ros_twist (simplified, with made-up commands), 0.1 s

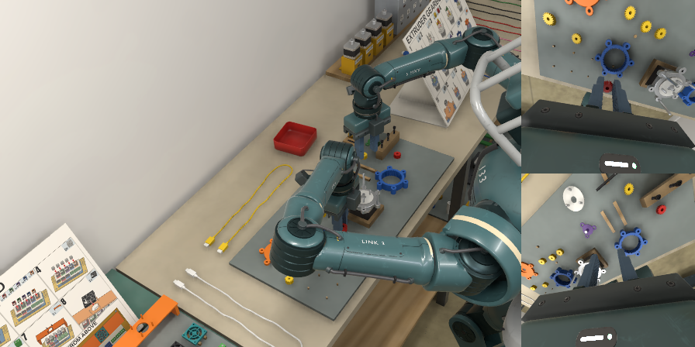R 472 -68 138, -1 0 -100, -27 -96 0, 34. L 391 155 110, -1 0 -100, 18 -98 0, 16. Base. Camera -209 940 1193, 54 -50 -68, -74 -66 -10

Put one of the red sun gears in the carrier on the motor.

right_twist: {linear: {x: 0.127, y: -0.219, z: -0.063}, angular: {x: 0.02, y: 0.01, z: -0.75}}
right_gripper: {position: 0.018}
left_twist: {linear: {x: 0.062, y: -0.237, z: 0.098}, angular: {x: -0.03, y: -0.01, z: -0.18}}
left_gripper: {position: 0.000}
cmd_vel: {linear: {x: 0.000, y: 0.000}, angular: {z: 0.00}}
